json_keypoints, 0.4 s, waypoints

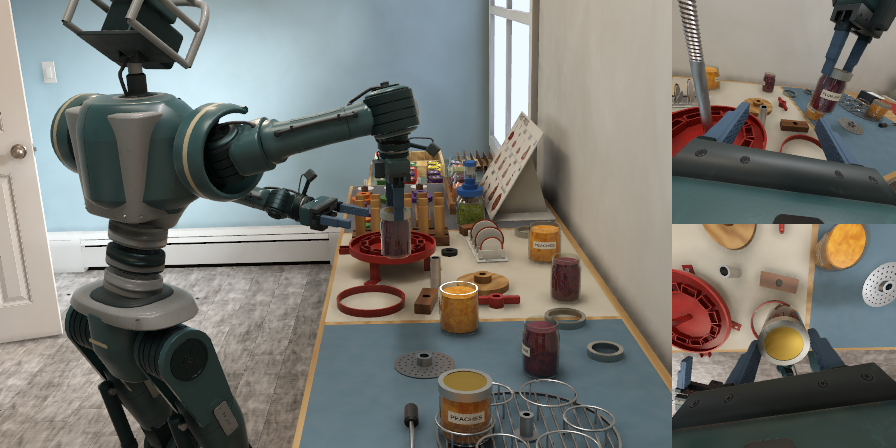R 432 -315 229, -1 1 -100, -66 -75 0, 65. L 497 -145 171, 25 -96 -9, -97 -25 0, 92. Base. Camera -911 -1342 699, 72 64 -28, 65 -75 -5
{"right": {"points": [432.6, -316.6, 349.1, 459.6, -283.3, 229.3, 404.0, -347.1, 228.9]}, "left": {"points": [466.5, -29.9, 182.3, 442.6, -159.7, 171.1, 551.2, -131.1, 171.0]}, "base": [0.0, 0.0, 0.000]}

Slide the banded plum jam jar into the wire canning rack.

{"right": {"points": [343.2, -444.9, 344.6, 376.8, -427.5, 224.8, 309.4, -459.8, 224.5]}, "left": {"points": [466.1, -30.1, 182.4, 442.3, -159.9, 171.2, 550.8, -131.3, 171.2]}, "base": [0.2, 0.2, 0.000]}
